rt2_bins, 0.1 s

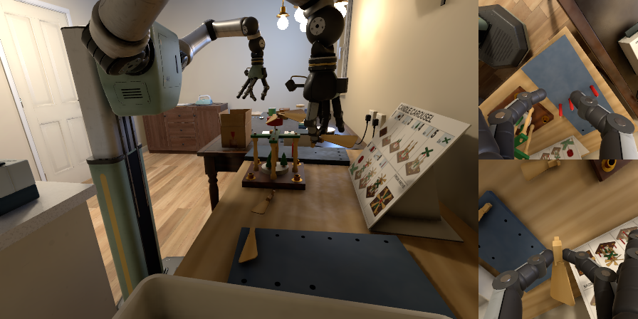R 560 -284 232, 1 3 -100, 66 75 2, 8, tips 0 -14 145, 23 90 140, 0 11 147, -23 87 141. L 446 341 282, 1 0 -100, 83 56 1, 30, tips 0 25 145, 23 -102 129, 0 -23 147, -23 -101 130. Base. Camera 389 -868 371, -4 95 -32, 100 3 -5

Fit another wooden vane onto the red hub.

0 124 145 134 127 129 153 255 128 128 128 128 131 127 128 128 128 128 128 128 128 128 128 128 128 128 194 128 128 128 128 128 128 128 128 128 128 128 128 128 128 128
